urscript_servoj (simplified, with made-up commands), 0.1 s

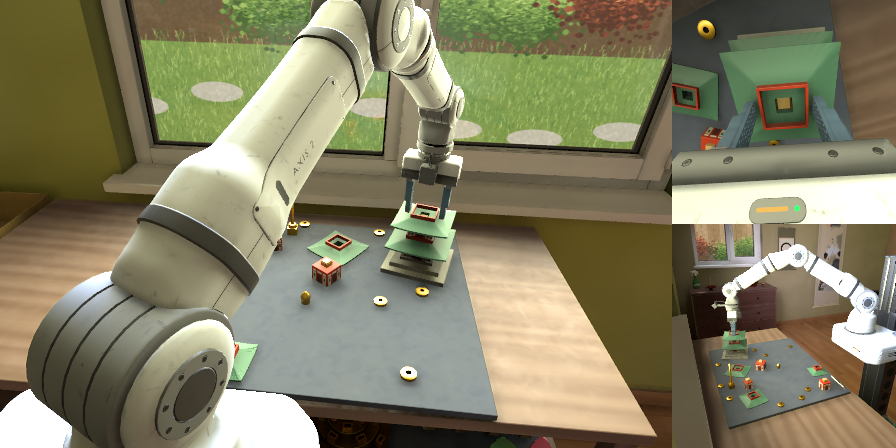R joints 25 54 69 0 57 -9, 673 -283 152, 0 0 -100, -27 -96 0, 62. Torso joints 486. Base. Camera -159 -167 600, 86 7 -51, 10 -99 2
servoj([0.4342, 0.9340, 1.2075, 0.0049, 1.0030, -0.1585])
rq_move(112)
set_torso([0.486])
set_base([0.000, 0.000, 0.0000])

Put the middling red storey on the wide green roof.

servoj([0.4343, 0.9316, 1.2055, 0.0052, 1.0081, -0.1587])
